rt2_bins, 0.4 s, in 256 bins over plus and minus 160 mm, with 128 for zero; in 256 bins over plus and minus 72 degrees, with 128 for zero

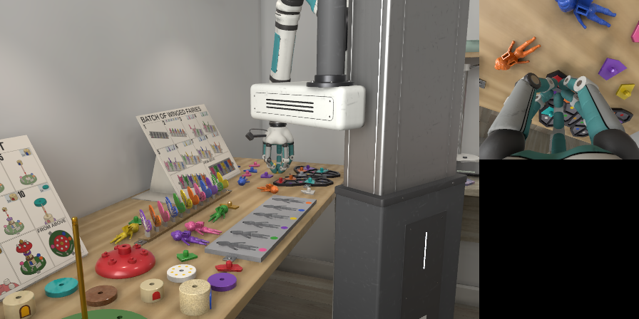R 493 -140 55, 0 0 -100, 16 -99 0, 12, tips 0 -17 145, 13 -5 146, 7 9 144, -9 10 145, -17 -6 145. Base. Camera -652 801 407, 81 -55 -21, -57 -82 -2

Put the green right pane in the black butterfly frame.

0 119 206 170 128 128 131 220 128 128 129 131 127 128 131 132 130 127 130 129 127 128 129 128 128 128
